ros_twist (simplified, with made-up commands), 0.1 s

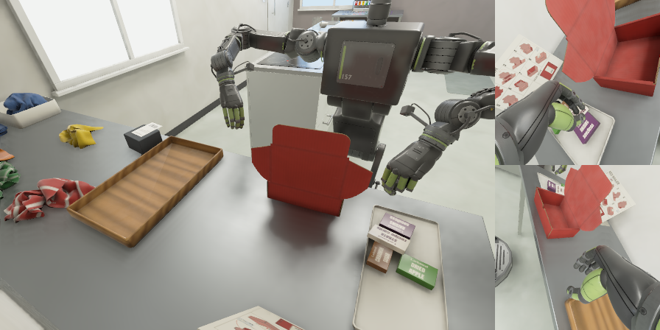R 377 -355 1023, -1 -1 -100, 65 76 -2, 40, tips 15 19 124, 21 74 126, 4 74 126, -13 74 122, -27 76 110. L 449 195 985, 0 0 -100, -85 52 0, 3, tips 15 -36 124, 24 -56 125, 6 -54 125, -10 -40 66, -21 -39 59. Base. Camera 1053 153 1450, -65 -46 -60, -54 84 -6

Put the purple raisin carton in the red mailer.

right_twist: {linear: {x: 0.000, y: 0.000, z: 0.000}, angular: {x: 0.00, y: 0.00, z: 0.00}}
right_gripper: {position: 0.040}
right_thumb: {thumb_x: 0.000, thumb_y: 0.000, thumb_z: 0.000}
right_index: {index_x: 0.000, index_y: 0.000, index_z: 0.000}
right_middle: {middle_x: 0.000, middle_y: 0.000, middle_z: 0.000}
right_ring: {ring_x: 0.000, ring_y: 0.000, ring_z: 0.000}
right_little: {little_x: 0.000, little_y: 0.000, little_z: 0.000}
left_twist: {linear: {x: 0.000, y: 0.000, z: 0.000}, angular: {x: 0.00, y: 0.00, z: 0.00}}
left_gripper: {position: 0.002}
left_thumb: {thumb_x: -0.009, thumb_y: 0.029, thumb_z: 0.000}
left_index: {index_x: 0.000, index_y: -0.048, index_z: 0.000}
left_middle: {middle_x: 0.000, middle_y: -0.065, middle_z: 0.000}
left_ring: {ring_x: 0.000, ring_y: 0.000, ring_z: 0.000}
left_little: {little_x: 0.000, little_y: 0.000, little_z: 0.000}
cmd_vel: {linear: {x: 0.000, y: 0.000}, angular: {z: 0.00}}
